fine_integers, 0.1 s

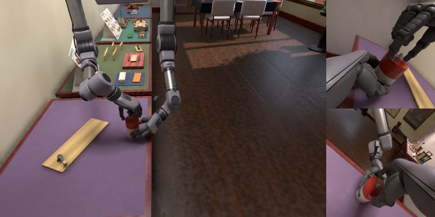R 378 -38 124, 0 0 -100, 8 100 0, 40, tips 15 9 124, 24 83 126, 5 44 75, -11 41 66, -27 38 60. L 374 -33 41, -18 -91 -38, -98 19 0, 54, tips 15 -14 124, 24 -83 125, 5 -83 126, -12 -43 56, -28 -40 51. Base. Camera 1152 -79 706, -79 20 -58, 24 97 -1
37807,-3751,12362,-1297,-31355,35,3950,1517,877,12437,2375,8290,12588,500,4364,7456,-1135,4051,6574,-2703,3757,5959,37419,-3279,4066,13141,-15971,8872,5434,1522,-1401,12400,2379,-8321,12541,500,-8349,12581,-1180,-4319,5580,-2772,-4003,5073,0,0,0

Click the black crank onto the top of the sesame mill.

38323,-5843,15962,-1307,-31431,69,2690,1517,1877,12437,2305,7613,12586,500,4375,7478,-1154,4050,6586,-2733,3750,5906,37459,-3288,4086,13139,-15961,8871,3973,1983,-5910,10810,2278,-5812,12140,400,-5943,11898,-1170,-4324,5572,-2731,-3933,5135,-10,17,1
